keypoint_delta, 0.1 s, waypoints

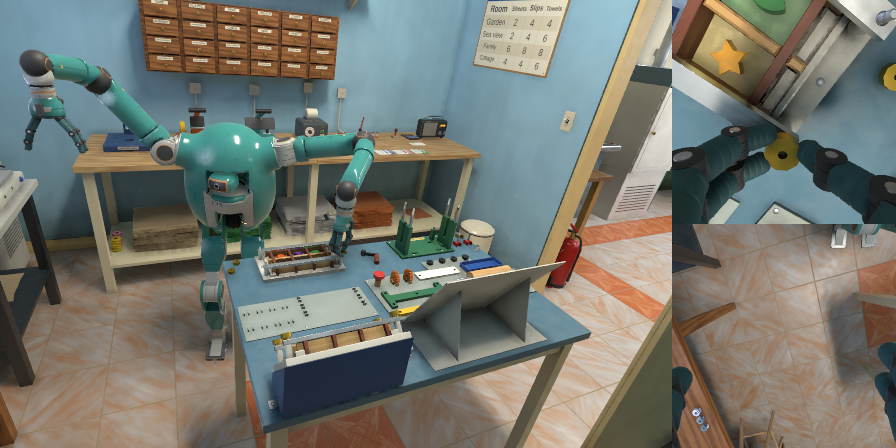R -817 397 1154, 0 100 0, 99 0 17, 126, tips 0 -75 146, 12 74 147, -12 74 147. L 85 728 1229, 1 100 -3, 59 1 81, 15, tips 0 17 144, 12 -13 146, -12 -16 146. Base. Camera 805, 4 45 89, 100 -9 0

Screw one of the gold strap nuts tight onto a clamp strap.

R500499501 L503501502495500475498500519t500485494i500509496m500516494 B500500500
